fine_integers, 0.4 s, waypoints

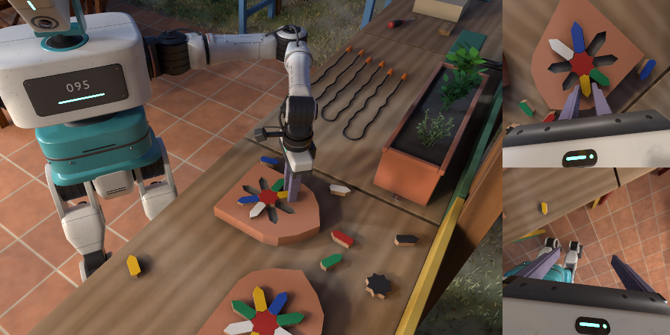R 320 -240 1155, 0 0 -100, 0 -100 0, 128. L 402 425 871, 0 1 -100, -98 21 0, 28. Base. Camera 984 56 1620, -66 29 -70, 39 92 1
32004,-24021,115496,-31400,13,-14,12800,40250,42525,87119,-19701,24455,89,2810,0,0,0

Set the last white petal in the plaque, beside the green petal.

32005,-24021,115497,-31400,13,-15,12800,40490,44469,89704,-19143,24835,-20,4010,-26,-4,2
